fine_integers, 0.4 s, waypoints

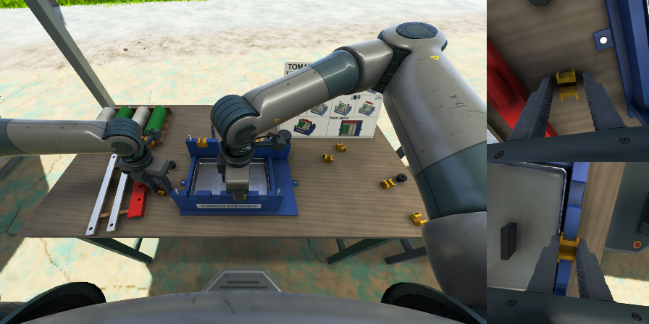R 372 12 111, 0 -1 -100, -100 0 0, 22. L 436 283 12, 0 0 -100, -16 -99 0, 42. Base. Head 0 52. Camera 130 2 568, 61 0 -79, 0 -100 0
37157,1206,11054,22162,-22174,141,2239,43611,28328,1198,-31292,2571,-67,4240,0,0,0,11,9089

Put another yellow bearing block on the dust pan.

37165,1228,10321,22173,-22185,141,0,43610,28337,1210,-31293,2565,-74,4240,-2,-5,-2,33,9095
